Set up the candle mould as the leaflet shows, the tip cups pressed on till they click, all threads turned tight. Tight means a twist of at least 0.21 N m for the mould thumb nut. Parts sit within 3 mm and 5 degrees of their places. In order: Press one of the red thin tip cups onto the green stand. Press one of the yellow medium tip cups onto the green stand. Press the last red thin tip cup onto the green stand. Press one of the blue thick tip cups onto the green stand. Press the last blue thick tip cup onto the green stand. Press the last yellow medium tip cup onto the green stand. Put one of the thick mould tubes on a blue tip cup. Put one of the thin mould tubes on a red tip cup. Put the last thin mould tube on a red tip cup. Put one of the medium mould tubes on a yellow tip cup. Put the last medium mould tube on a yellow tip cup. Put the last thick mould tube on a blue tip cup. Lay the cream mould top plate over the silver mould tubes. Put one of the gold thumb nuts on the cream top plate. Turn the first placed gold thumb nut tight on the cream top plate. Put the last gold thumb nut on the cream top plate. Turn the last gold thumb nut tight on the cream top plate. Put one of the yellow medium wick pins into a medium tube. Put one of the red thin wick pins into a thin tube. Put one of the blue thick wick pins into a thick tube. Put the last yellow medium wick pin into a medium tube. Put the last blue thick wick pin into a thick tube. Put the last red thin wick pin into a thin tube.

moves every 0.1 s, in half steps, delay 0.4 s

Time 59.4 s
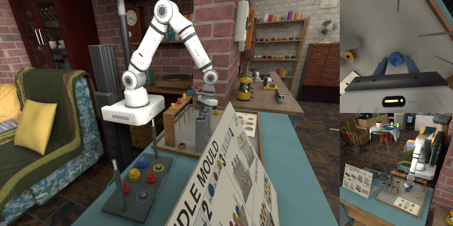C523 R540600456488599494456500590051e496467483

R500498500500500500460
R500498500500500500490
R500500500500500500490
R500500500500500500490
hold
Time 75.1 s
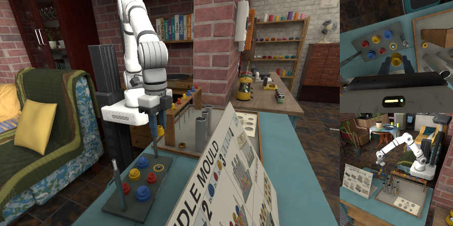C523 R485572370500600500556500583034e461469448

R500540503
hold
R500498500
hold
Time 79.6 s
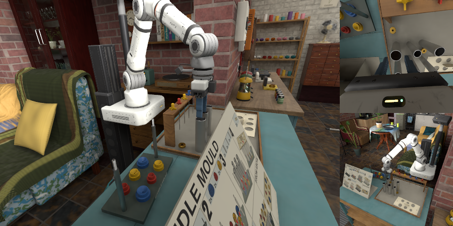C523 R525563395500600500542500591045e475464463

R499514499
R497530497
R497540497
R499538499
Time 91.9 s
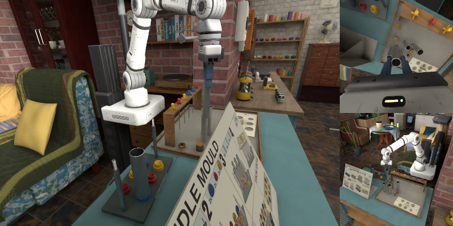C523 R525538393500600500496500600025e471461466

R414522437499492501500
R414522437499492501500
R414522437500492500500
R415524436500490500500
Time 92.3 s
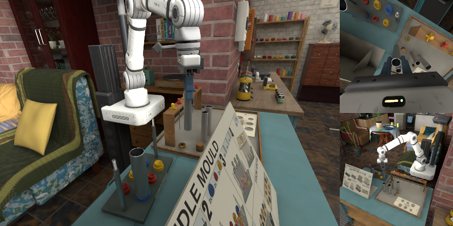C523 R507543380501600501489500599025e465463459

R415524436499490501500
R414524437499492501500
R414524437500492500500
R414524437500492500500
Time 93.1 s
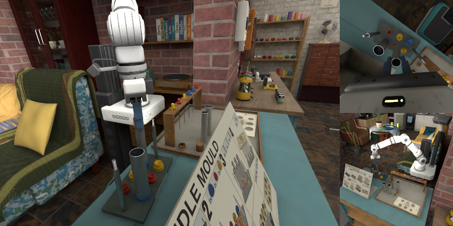C523 R471553353501600501477499597025e453474440

R499512499
hold
hold
R503508500
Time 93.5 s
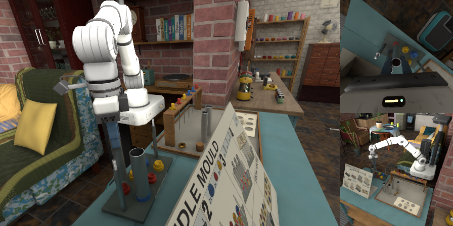C523 R460561345500600500473500596025e451479435

R504518501
R504524501
R501520499
R500522500
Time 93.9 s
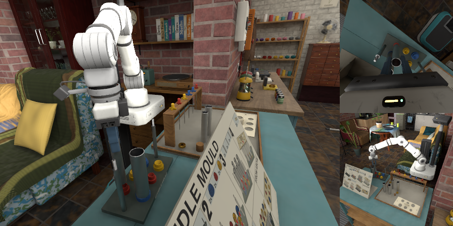C523 R460562345500600500473500596025e451479435

R500522500
R500516500
hold
hold
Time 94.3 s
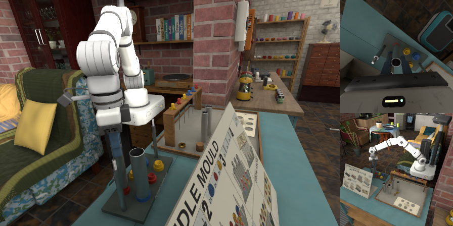C523 R461566345500600500473500596025e451480434

R500500500
R500498500500500500510
hold
hold
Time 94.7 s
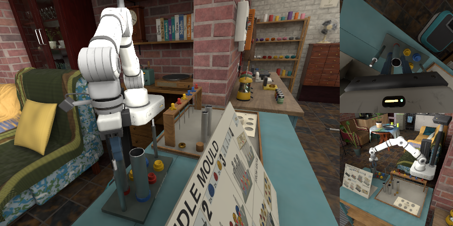C523 R461568345500600500473500596025e451480433

hold
R500494500
R501472501
R506450505
R530446527
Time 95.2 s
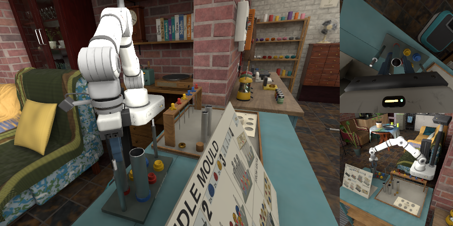C523 R461568345500600500473500596035e451480433

R555456553
R575472572
R583486578
R586494578
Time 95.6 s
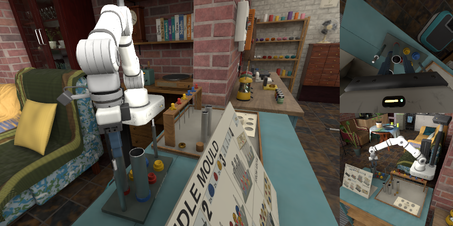C523 R462561346500600500473500596035e452477437

R586494578
R584492577
R583492578
R584494580
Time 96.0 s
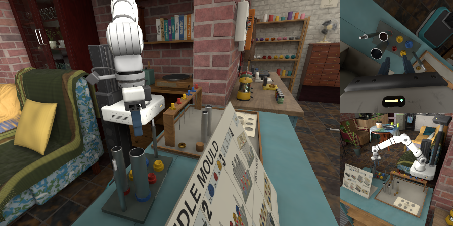C523 R478556361500600500473500596035e458468449

R584494580
R586494578
R584494577
R584494577
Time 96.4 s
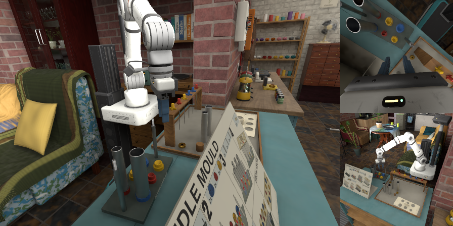C523 R495555377500600500473500596035e463462459

R584494577
R581504577
R575518572
R553536549
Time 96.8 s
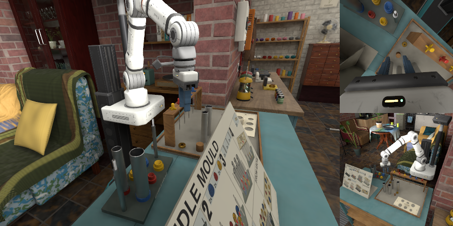C523 R513554394499600500473500596035e468459468

R528548526
R509536508
R501514501
hold
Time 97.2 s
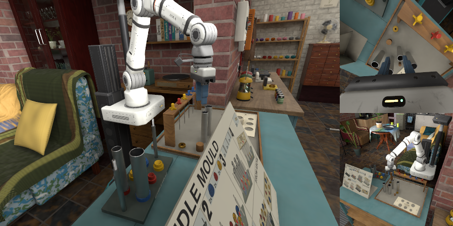C523 R530556409500600500473500596035e474459473

hold
hold
hold
R500516500
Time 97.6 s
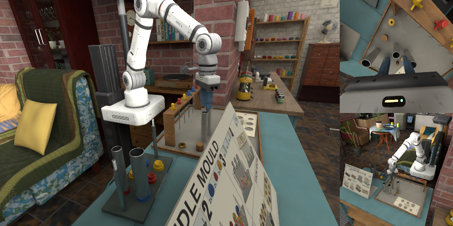C523 R532562411500600500473500596035e475460472

R499532499
R499542499
R497540500
R499534501
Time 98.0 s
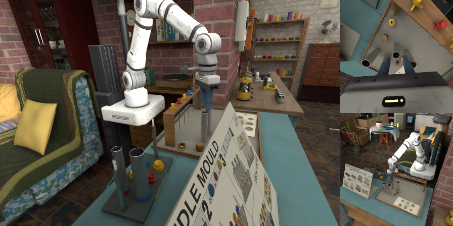C523 R531563411500600500473500596035e476460471

R500524500
R500512500
hold
hold
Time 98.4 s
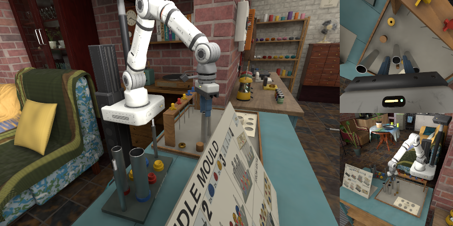C523 R531571411500600500473500596035e478462469

R500500500499500499465
hold
hold
hold
hold
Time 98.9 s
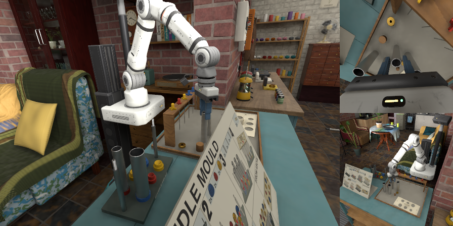C523 R531573411500600500473500596035e478463468

hold
R500476500
R497450497
R484434482
R466436463
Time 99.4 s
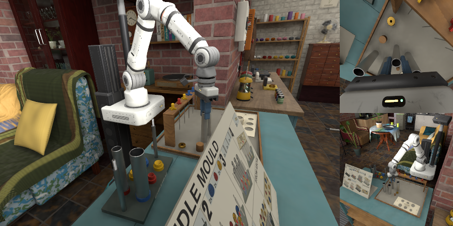C523 R531573411500600499473501596025e478462468

R443456440
R433478428
R427494423
R427496420
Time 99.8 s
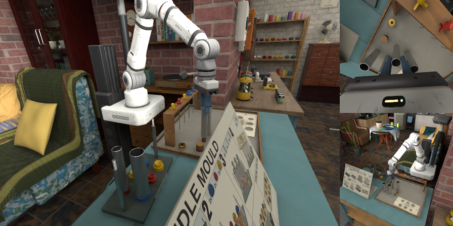C523 R529563409501600500473501596025e474460471

R426494421
R426494421
R426494421
R426494421
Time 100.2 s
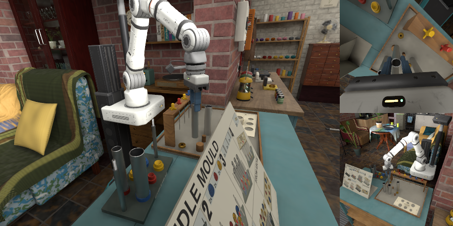C523 R515559394501600500473500596025e469461464

R426494421
R426494421
R427494423
R432498427
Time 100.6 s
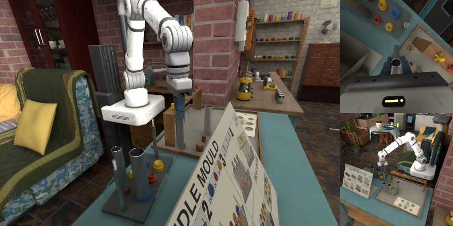C523 R500557377501600500473500596025e464465455

R451518447
R475534471
R492528490
R499510499
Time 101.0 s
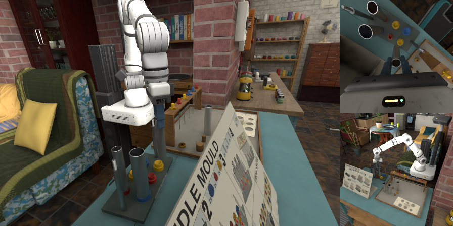C523 R485556361501600500473500596025e459471445

hold
hold
R500508500
R499516501
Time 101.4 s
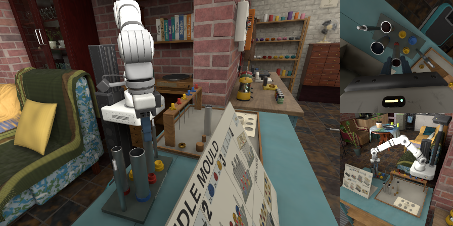C523 R480561355500600500473501596025e458474441

R499520501
R500516500
R500516500
R500516500
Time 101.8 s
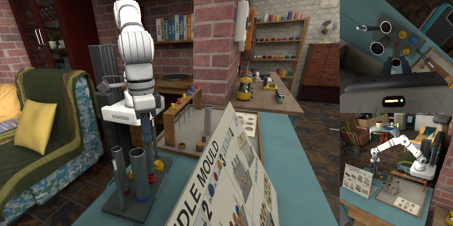C523 R479562355500600500473500596025e458474441

R500516500
R500516500
R500512500
hold
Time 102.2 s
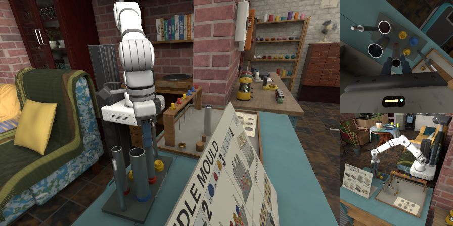C523 R479566355500600500473500596025e459475440

hold
R500504500
R500500500500500500510
hold
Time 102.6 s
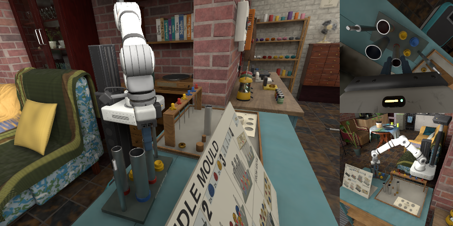C523 R479568355500600499473501596025e459475440

hold
hold
R500494500
R501476501
R505454507500500500506
